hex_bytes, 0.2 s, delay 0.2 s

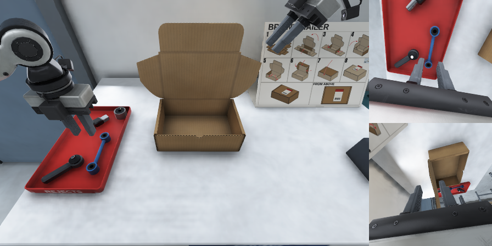R 242 162 460, -50 87 1, -1 0 -100, 38. L -254 304 277, 0 100 0, 100 0 -2, 29. Base. Head 0 45. Camera 1222, 0 71 70, 100 0 0

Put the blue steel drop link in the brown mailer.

800800800800800800A6D8117FE99F800800800AF5800800800800800
